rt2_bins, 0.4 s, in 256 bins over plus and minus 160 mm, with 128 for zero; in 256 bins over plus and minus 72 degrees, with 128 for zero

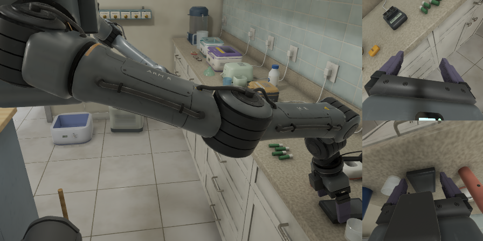R 697 -201 893, 34 -2 -94, 6 100 0, 87. L 503 291 904, 72 -34 -61, -65 -63 -42, 94. Base. Camera 194 -735 1435, 15 88 -44, 99 -16 1

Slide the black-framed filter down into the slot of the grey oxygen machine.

0 129 128 119 128 128 128 19 128 128 128 128 128 128 0 128 128 128
